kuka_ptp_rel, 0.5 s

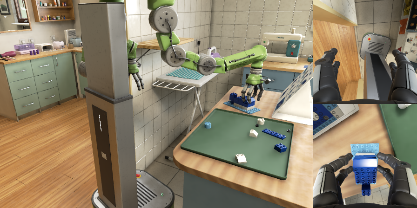R joints 30 17 42 44 133 130 -66, 530 -454 71, 0 0 -100, -98 19 0, 57, tips 18 -37 147, 18 37 146, -18 37 146, -18 -38 146. L joints 1 -55 27 141 118 150 -142, 193 200 78, 0 0 -100, 18 -98 0, 126, tips 18 74 147, 18 -74 147, -18 -74 147, -18 74 147. Torso joints 758. Base. Camera -705 -986 549, 63 68 -38, 73 -69 -1

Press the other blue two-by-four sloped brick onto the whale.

R: PTP_REL {A1 0.01, A2 -0.34, A3 0.58, A4 0.10, A5 -0.36, A6 0.55, A7 -0.36}
R: GRIP(73.5)
R: SET_thumb({thumb_x 0.0, thumb_y -8.0, thumb_z -1.0})
R: SET_index({index_x 0.0, index_y 7.7, index_z 0.0})
R: SET_middle({middle_x 0.0, middle_y 14.2, middle_z 2.1})
R: SET_ring({ring_x 0.0, ring_y -14.2, ring_z 1.3})
L: PTP_REL {A1 0.13, A2 -0.03, A3 -0.06, A4 0.07, A5 0.08, A6 -0.08, A7 -0.06}
